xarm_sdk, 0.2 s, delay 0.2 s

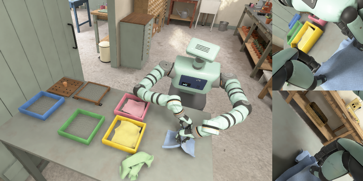R 553 -6 87, 8 0 -100, 5 100 0, 0, tips 11 34 102, 18 46 104, 4 48 104. L 651 -10 89, 7 0 -100, 4 100 0, 0, tips 13 -34 103, 17 -46 105, 4 -47 104. Base. Camera 1223 -118 858, -74 -23 -63, -32 94 4
right.set_servo_cartesian([553.2, -6.0, 87.0, 179.9, 4.4, 177.2])
right.set_gripper_position(2)
right.move_thumb(11.3, 34.1, 102.1)
right.move_index(17.8, 46.2, 103.6)
right.move_middle(3.6, 47.6, 103.8)
left.set_servo_cartesian([650.9, -10.3, 88.5, 179.8, 3.8, 177.4])
left.set_gripper_position(2)
left.move_thumb(13.4, -33.6, 103.1)
left.move_index(17.4, -46.0, 104.5)
left.move_middle(3.9, -46.8, 104.4)
base.move(0.0, 0.0, 0.0)

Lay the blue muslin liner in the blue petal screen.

right.set_servo_cartesian([560.7, -6.6, 138.8, 179.9, 8.9, 178.2])
right.set_gripper_position(0)
right.move_thumb(13.6, 40.6, 99.8)
right.move_index(17.0, 41.4, 101.6)
right.move_middle(3.6, 45.6, 102.9)
left.set_servo_cartesian([659.0, -9.5, 140.1, 179.7, 8.5, 178.3])
left.set_gripper_position(0)
left.move_thumb(14.5, -42.0, 100.1)
left.move_index(17.0, -39.6, 102.2)
left.move_middle(3.8, -44.1, 103.3)
base.move(0.3, 0.0, 0.0)
